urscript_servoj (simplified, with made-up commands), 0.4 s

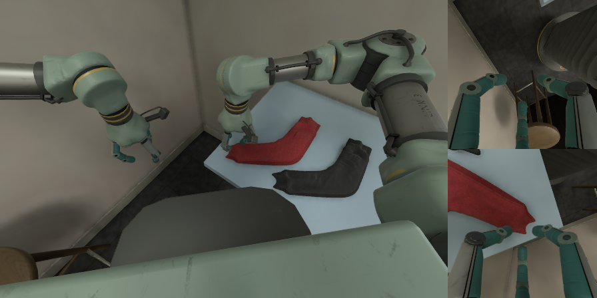R joints 92 28 -99 113 118 -99 37, 434 -90 893, 0 0 -100, 19 98 0, 40, tips 0 -28 147, 24 14 146, -24 14 146. L joints 105 42 -109 125 -113 92 -75, 401 177 931, 0 0 -100, -63 -78 0, 60, tips 0 38 147, 33 -19 147, -33 -19 147. Torso joints 341. Base. Head -8 56. Camera 96 -9 1364, 55 -8 -83, -14 -99 0
right: servoj([1.5996, 0.4878, -1.7247, 1.9769, 2.0598, -1.7218, 0.6405])
right: rq_move(184)
right: set_thumb([0.000, -0.028, 0.147])
right: set_index([0.024, 0.014, 0.146])
right: set_middle([-0.024, 0.014, 0.146])
left: servoj([1.8324, 0.7265, -1.8985, 2.1835, -1.9760, 1.6006, -1.3125])
left: rq_move(147)
left: set_thumb([0.000, 0.038, 0.147])
left: set_index([0.033, -0.019, 0.147])
left: set_middle([-0.033, -0.019, 0.147])
set_torso([0.341])
set_base([0.000, 0.000, 0.0000])
set_head([-0.1412, 0.9782])

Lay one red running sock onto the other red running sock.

right: servoj([1.5014, 0.4637, -1.7425, 1.9340, 1.9444, -1.6853, 0.6221])
right: rq_move(183)
set_base([0.000, 0.000, 0.0006])
set_head([-0.1434, 0.9782])
